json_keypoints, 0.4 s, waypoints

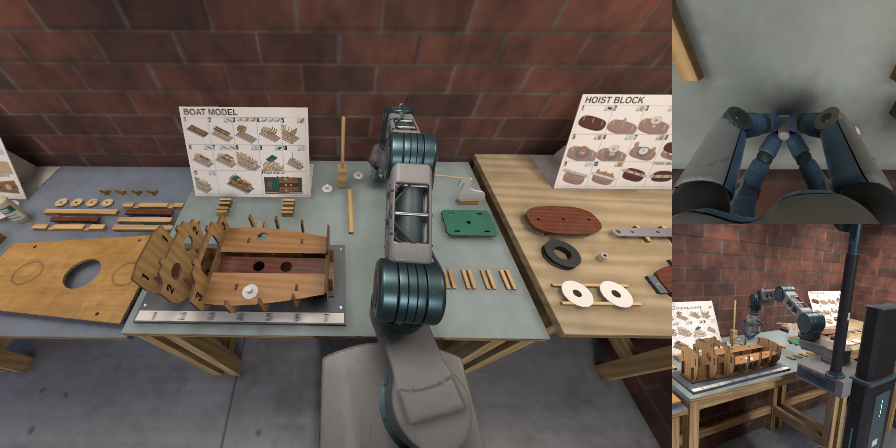R 789 -7 -12, 20 0 -98, 70 70 14, 16, tips 0 -18 158, 17 0 158, 0 18 157, -18 0 158. Base. Head 0 52. Camera 16 163 665, 62 0 -78, 0 -100 0
{"arm": {"points": [765.1, -7.1, 105.4, 776.6, -20.2, -14.8, 802.0, 5.4, -9.6], "thumb": [0.0, -17.5, 157.6], "index": [17.4, 0.0, 157.9], "middle": [0.0, 18.0, 157.2], "ring": [-17.5, 0.0, 157.5]}, "base": [0.0, 0.0, 0.000], "head": [0.001, 0.899]}

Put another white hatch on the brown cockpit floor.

{"arm": {"points": [764.0, -8.0, 110.3, 781.2, -15.4, -8.7, 795.2, -1.2, -5.8], "thumb": [0.0, -9.8, 153.4], "index": [3.4, 0.0, 151.0], "middle": [0.0, 6.3, 151.4], "ring": [-5.4, 0.0, 150.9]}, "base": [0.1, 0.0, 0.000]}
